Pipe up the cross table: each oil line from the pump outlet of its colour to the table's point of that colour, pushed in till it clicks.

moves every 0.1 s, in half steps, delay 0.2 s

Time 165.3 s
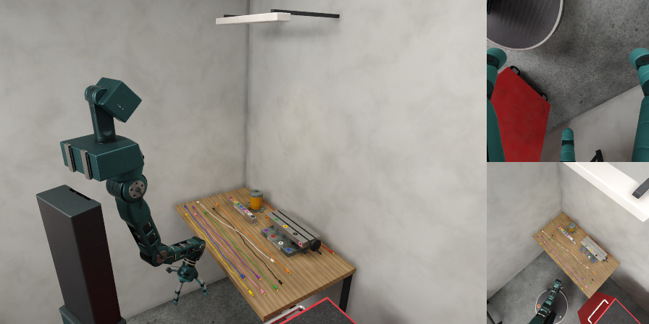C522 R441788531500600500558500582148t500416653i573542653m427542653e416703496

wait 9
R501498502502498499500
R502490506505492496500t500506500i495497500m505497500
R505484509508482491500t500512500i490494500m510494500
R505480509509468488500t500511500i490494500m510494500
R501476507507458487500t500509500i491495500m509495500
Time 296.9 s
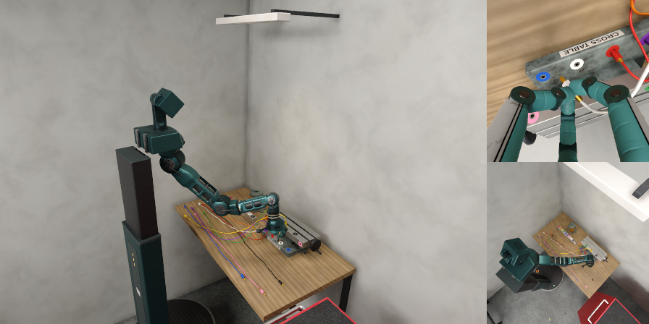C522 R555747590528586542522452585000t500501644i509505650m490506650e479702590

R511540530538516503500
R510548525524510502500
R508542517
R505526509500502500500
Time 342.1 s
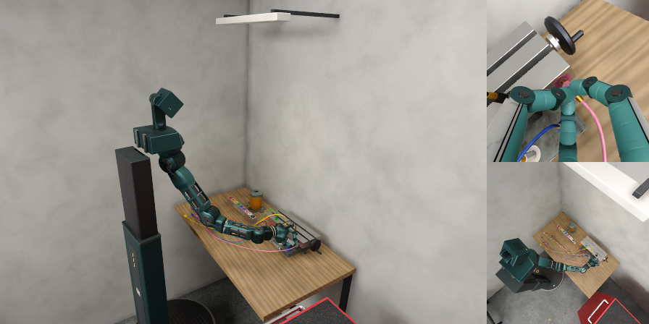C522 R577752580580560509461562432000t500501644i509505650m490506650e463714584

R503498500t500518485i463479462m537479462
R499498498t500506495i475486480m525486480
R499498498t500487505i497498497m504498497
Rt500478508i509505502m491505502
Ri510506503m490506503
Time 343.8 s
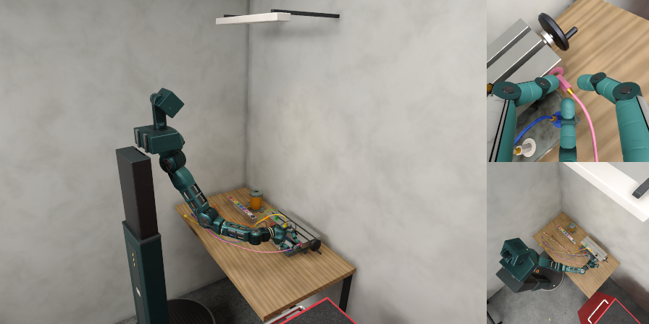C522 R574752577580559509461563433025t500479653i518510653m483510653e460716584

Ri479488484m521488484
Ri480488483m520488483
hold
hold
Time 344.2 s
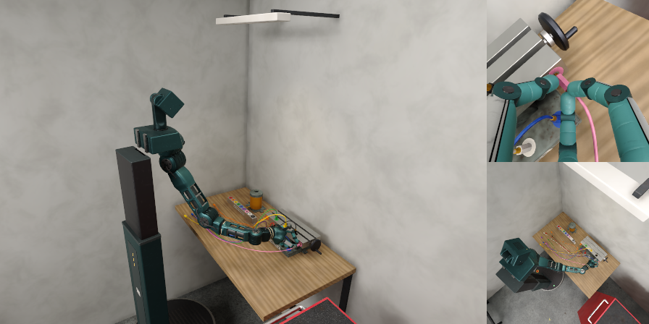C522 R574752577580560509460563433009t500479653i507504648m492504648e460716584

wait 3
R504498502
R509498505
R513498510
R518498514
R522498516
R525498516
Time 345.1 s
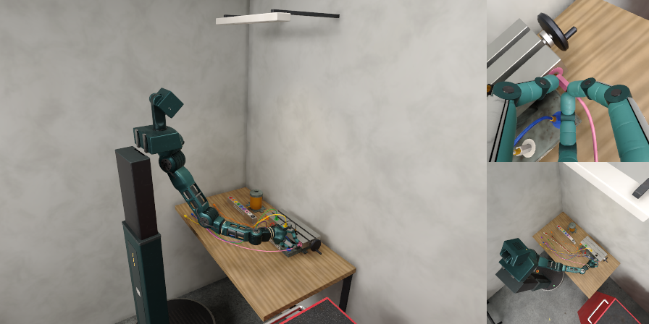C522 R574752577580560508460563433009t500479653i507504648m492505648e461716584

R524498517500498497500
hold
R517498512
hold
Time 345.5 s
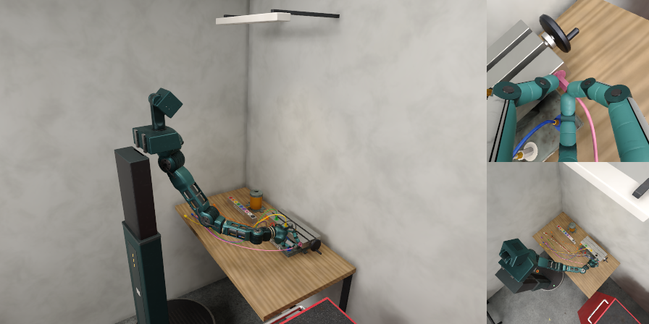C522 R575752578580560508460563433009t500479653i507504648m492505647e462715584

R517498512t500502500i492495495m509495495
R507498505i513507506m489507506
R496498498t500501500i515509507m487508507
R493502495i515509506m486508507
R492502496i504502501m496502502
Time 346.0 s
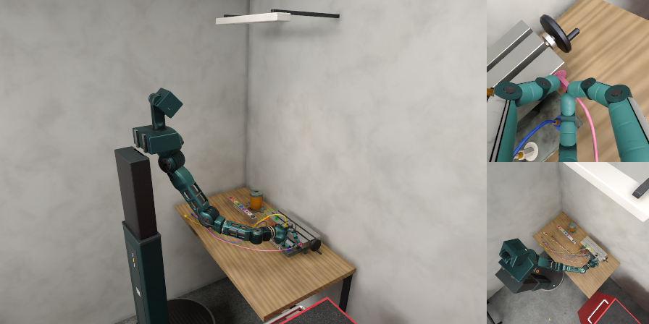C522 R575751578580559509461563433014t500480653i511506650m488507650e461716584

Ri498499499m502499499
R495498497i496498499
R484490495
R465480491500502500500
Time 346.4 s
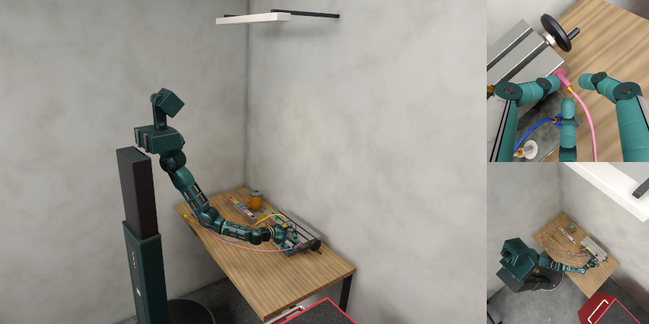C522 R574752578580559509461563433026t500480653i519511653m481511654e461716584

R447474488509510498500
R433474486519520498500
R434484493530528499500
R447496506539530498500
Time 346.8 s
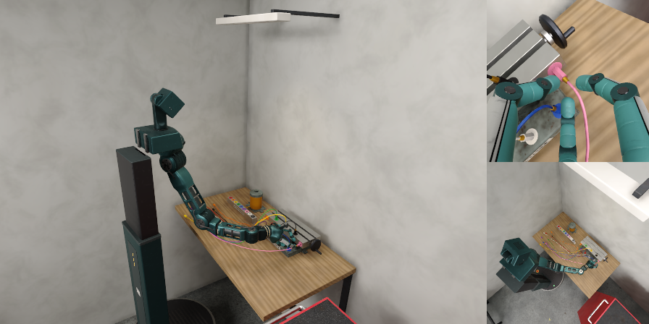C522 R566748575581558508458566438024t500480653i517510653m482510653e449723586

R458506515542530498500
R462510517542528498500
R462510520542528498500
R459510519543528500500
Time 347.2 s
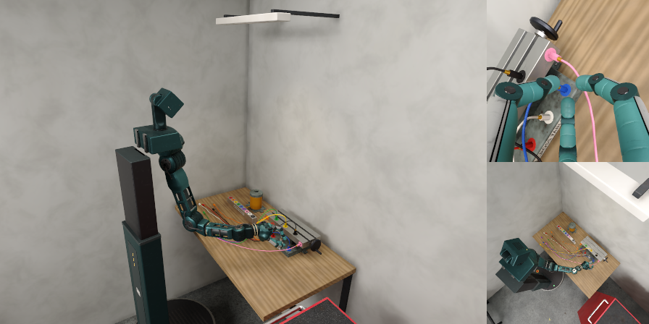C522 R555747576583556506448579469024t500480653i517510653m482510653e435728593

R459508519543528500500
R459508519543528500500
R460508521543528500500
R462506522541526501500
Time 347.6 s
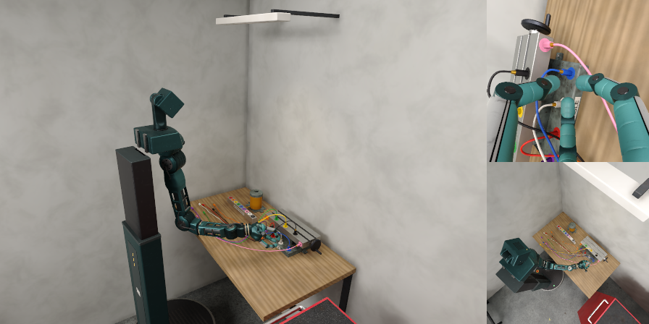C522 R546749580584554506446584506024t500480653i517510653m482510653e424730598

R468502517534522501500
R474502513524516502500
R480502510520512502500
R483502511518512504500
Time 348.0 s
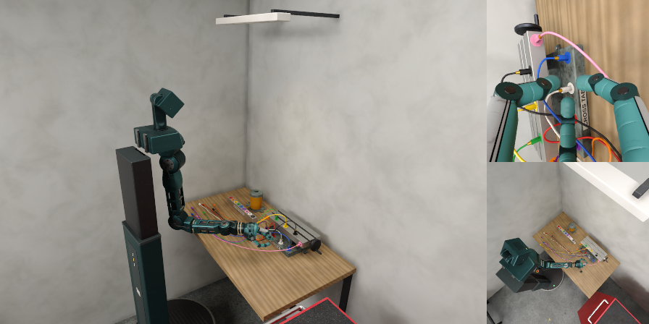C522 R539750584585552506450577538024t500480653i517510653m482510653e415731600

R481502512520512502500
R470504516530518502500
R459504522538524503500
R455506527542526505500
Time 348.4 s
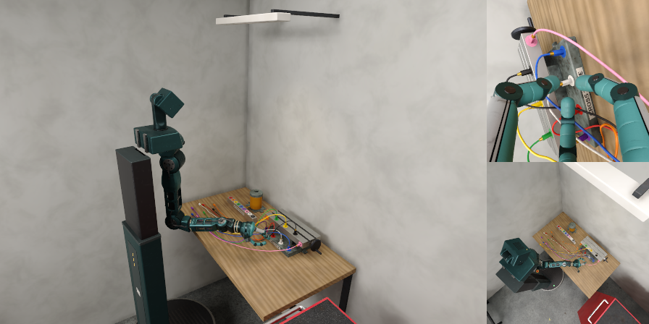C522 R534750587585553506452570554024t500480653i517510653m482510653e411731601

R455506527543524507500
R455506527545524508500
R455508527545526508500
R458506528543526507500
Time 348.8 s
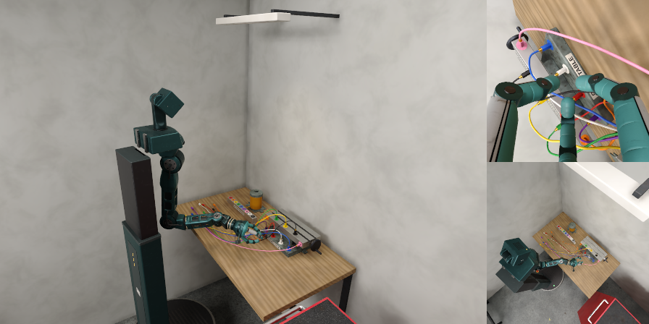C522 R525751592584554508463546580024t500480653i517510653m482510653e403730600

R458506528542524508500
R457506529543524510500
R456506532544524511500
R459506532543526510500
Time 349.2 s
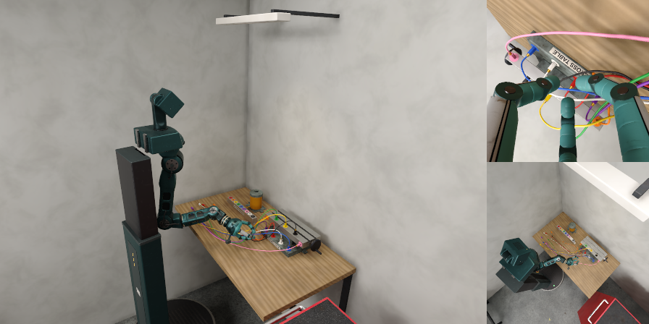C522 R515753598582556510478516596024t500480653i517510653m482510653e399729597

R459506532543526510500
R459506535544524511500
R460506536543524512500
R460504539543524512500
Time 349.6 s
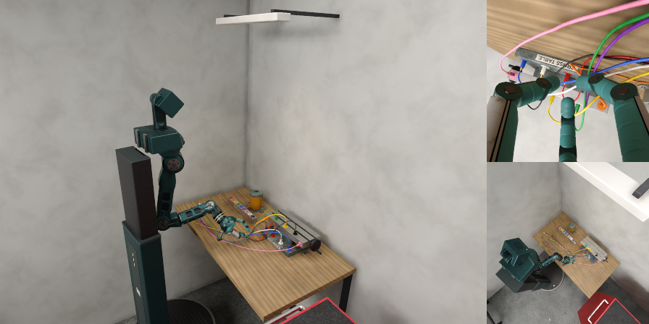C522 R506754606581558513497483598024t500480653i517510653m482510653e397728594

R460504539543524512500
R459504542543524512500
R460504544541524514500
R462502545542524515500
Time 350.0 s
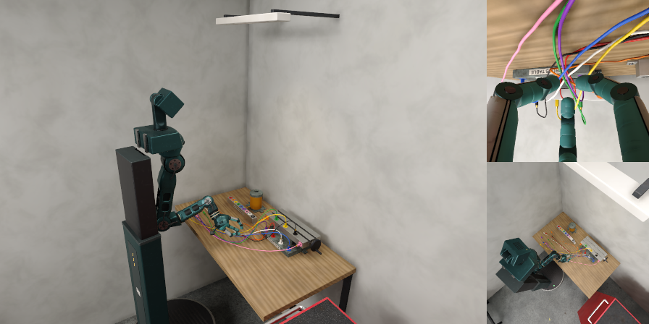C522 R497755614578560517517453587024t500480653i517510653m482510653e397728591

R464502546542524515500
R466502547542526515500
R466502547541526516500
R467502546542524518500
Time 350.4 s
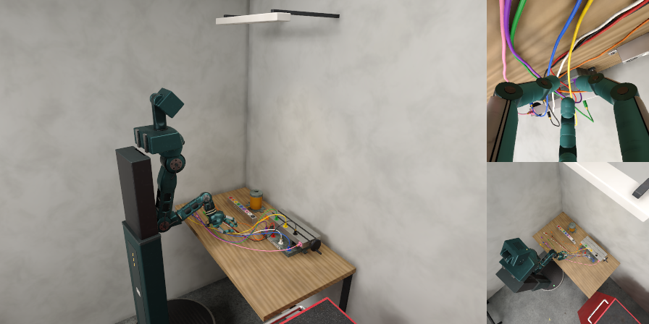C522 R489755624576562521537433564024t500480653i517510653m482510653e399728590

R469504547540524519500
R469504547537526522500
R470502546537526524500
R473502547535526526500
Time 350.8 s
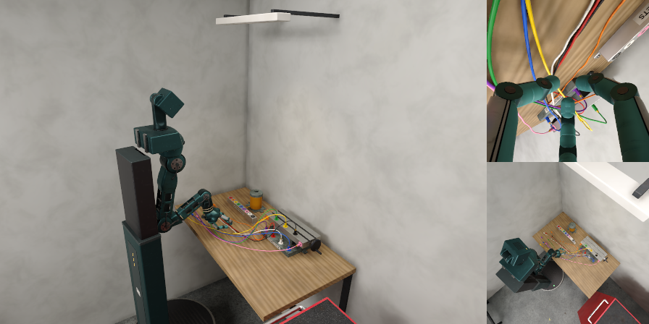C522 R481756634572565526556424533024t500480653i517510653m482510653e400728589

R474504545533526530500
R474504545532526531500
R476502544530526532500
R479502544527526535500
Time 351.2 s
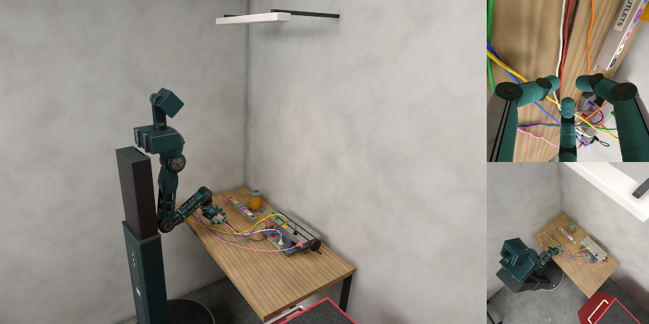C522 R475757644563572529575433502024t500480653i517510653m482510653e403729591

R482502545526526536500
R483502546524524537500
R484500545524522540500
R486498544522522541500
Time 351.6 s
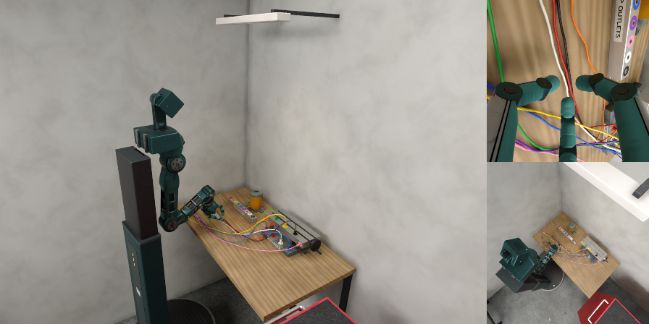C522 R470758654550580533586456475024t500480653i517510653m482510653e408730595

R486496544522520541500
R488494543520518542500
R489494541519518544500
R490496539517516545500
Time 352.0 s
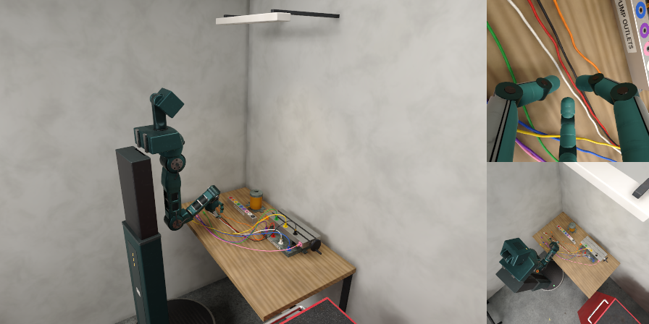C522 R466758663530587540589489456024t500480653i517510653m482510653e415731600

R490494539517516548500
R488494537516514546500
R490494536516514546500
R490494533516514546500
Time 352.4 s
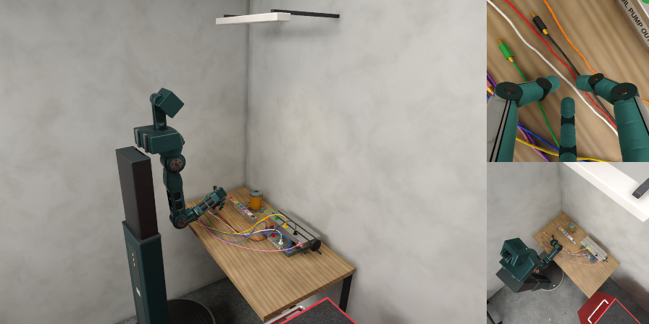C522 R463756672506587548581525446024t500480653i517510653m482510653e421731603

R493496531516514546500
R495498529513514546500
R496500531511514547500
R497508532511516547500
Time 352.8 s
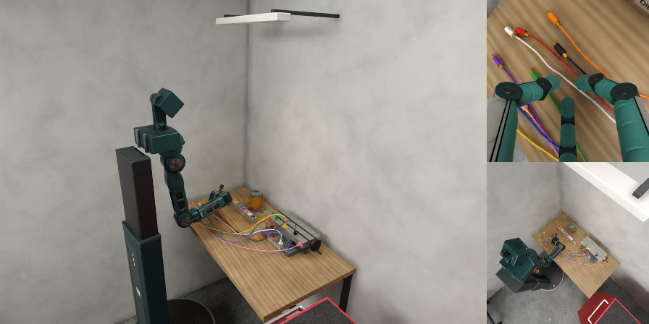C522 R461755679482579558561555443024t500480653i517510653m482510653e425730605

R496518531510516543500
R495530526508510527500
R493534521504506512500
R493524511
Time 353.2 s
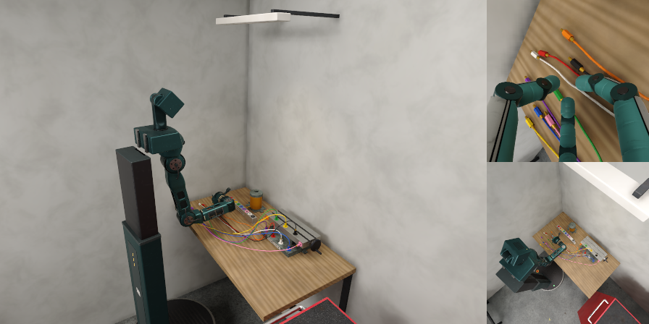C522 R459757686465566566533575443024t500480653i517510653m482510653e428730607

hold
hold
hold
R500510520500496500500
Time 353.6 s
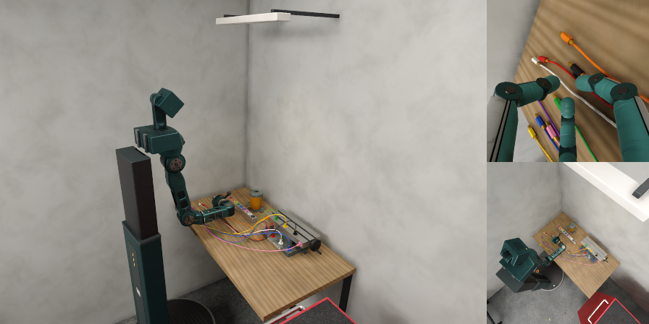C522 R458761688464564568530577443024t500480653i517510653m482510653e427730607

R498520537500494500500
R498530540500494500500
R496536531500494500500
R498530517
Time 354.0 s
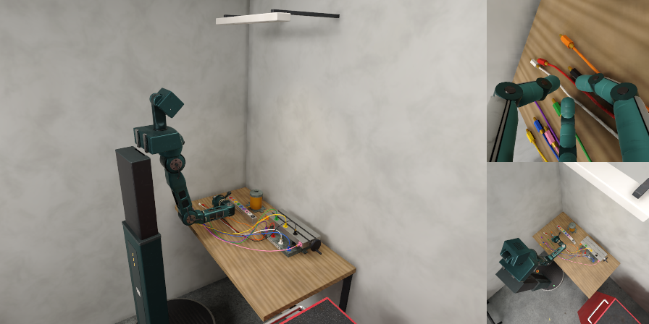C522 R458764693462564567532577444024t500480653i517510653m482510653e431729611

R498518504
R500508500
R500508500
hold
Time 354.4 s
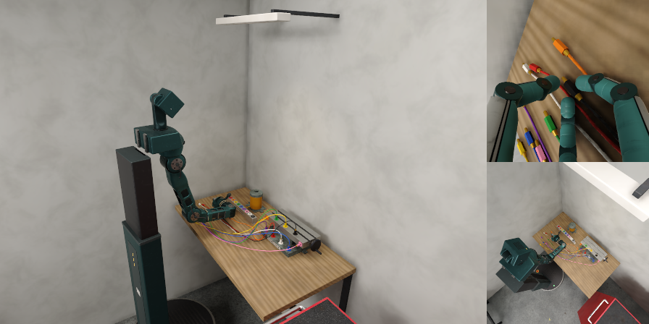C522 R457769696460564566533577445023t500480653i517510653m483510652e434728613

hold
R501510502t500502500i498499500m500500501
R501512502t500506500i495497500m503498501
R501514502
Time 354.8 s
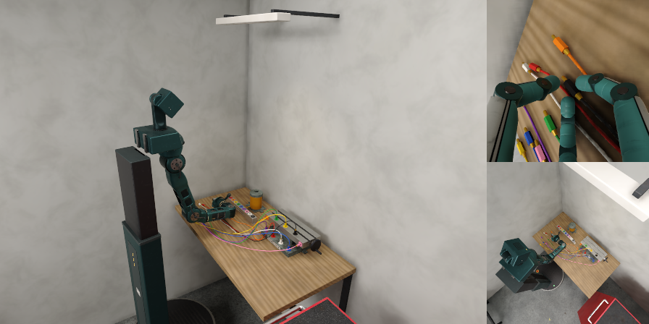C522 R457769696460564566533577445022t500480653i517510653m484509652e434728613

Rt500506500i495497500m503498501
Rt500505500i495497500m503498501
Rt500505498i493496497m504498498
Rt500516491i478487486m519489488
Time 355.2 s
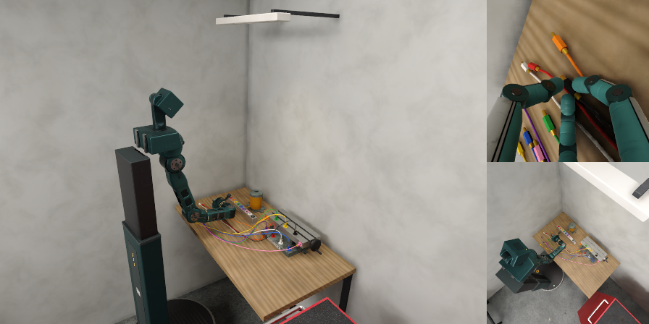C522 R457770696460564566533577445010t500487653i512507653m488507652e434728613

R501508502t500526483i466481472m531482475
R501506502t500522484i466480470m532482473
Rt500517488i468481472m531482474
Rt500511493i473485479m526485481
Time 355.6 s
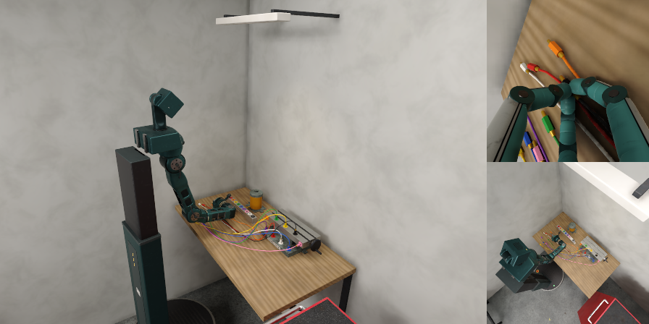C522 R457770696460564566533577445000t500499647i509505652m490506651e434728613

hold
Rt500515489i468482473m531482475
R501502502t500524479i459476455m540477458
R501496502t500525478i458476453m541476456
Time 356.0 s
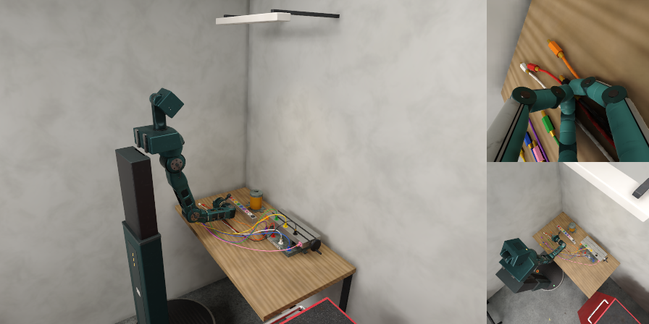C522 R457770696460564566533577445000t500499647i509505652m490506651e434728613

R501488502
R500480500m541476455
R499486498
R499494498
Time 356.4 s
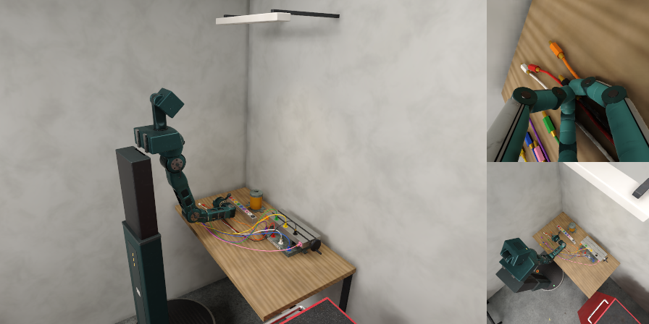C522 R458768696461564566533577445000t500501646i509505652m490506651e433728612

hold
hold
hold
hold
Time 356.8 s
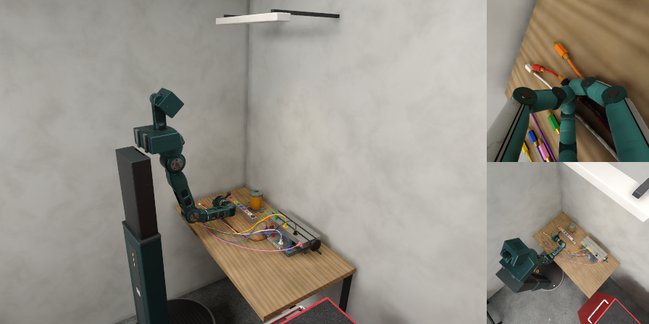C522 R457767696461564566533577445000t500501646i509505652m490506651e433728612

R500494500
R500482500e500484500
R500466500e500466500
R500454500e499456498
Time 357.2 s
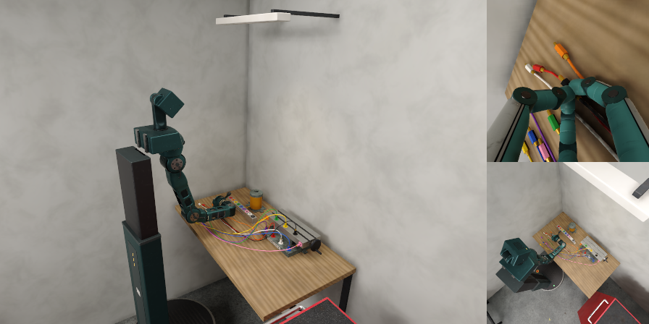C522 R458766696461564566533577445000t500501646i509505652m490506651e433727612

R500452500e499456498
R500460500e500458500
R500474500e501464502
hold
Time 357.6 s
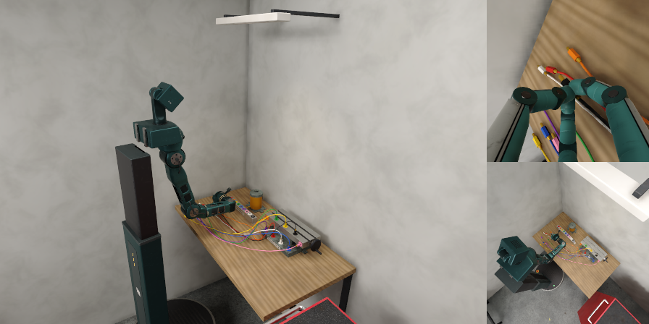C522 R458757696461564566533577445000t500501646i509505652m490506651e433718612

hold
hold
hold
hold
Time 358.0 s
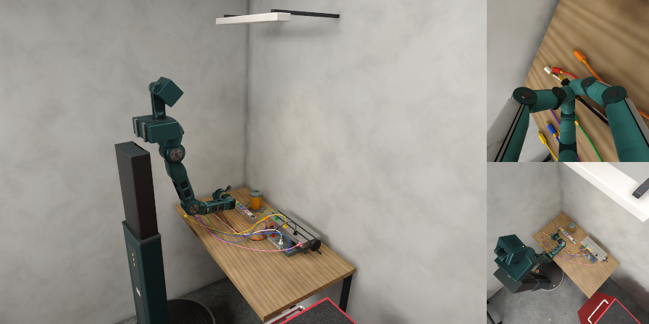C522 R458755696461564566533577445000t500501646i509505652m490506651e433716612

R502468499499500498500
R506438498497498492500
R522440493491492479500
R537460486483486465500
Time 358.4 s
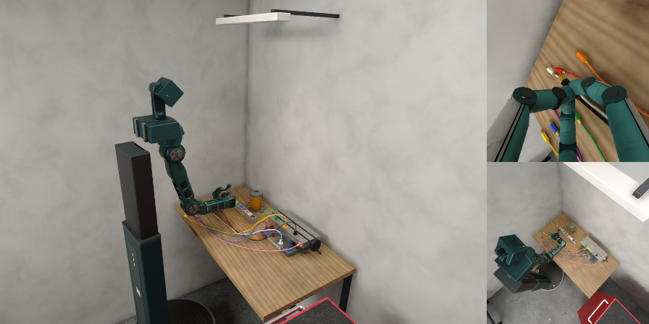C522 R458748696462566565535575444000t500501646i509505652m490506651e432716612

R549478482480484458500
R551494481480484458500
R551502478480482458500
R550504476478482456500
